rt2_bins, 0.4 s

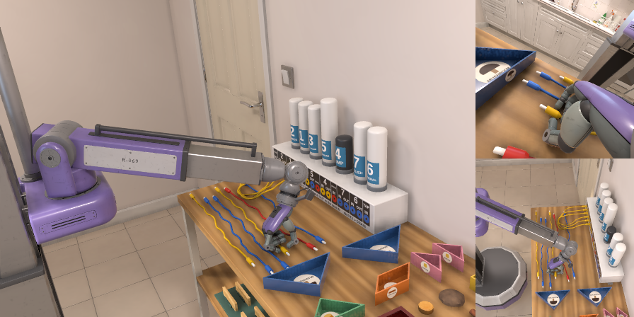R 545 -352 0, 9 -28 -96, -99 4 -10, 7, tips 17 30 104, 18 66 105, 6 36 87, -9 31 78, -18 32 70. Base. Camera -2 -1341 767, 37 85 -38, 89 -44 -11

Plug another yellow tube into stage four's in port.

0 128 128 126 128 128 126 239 128 130 128 128 128 128 128 128 128 128 128 128 128 128 128 128 128 128
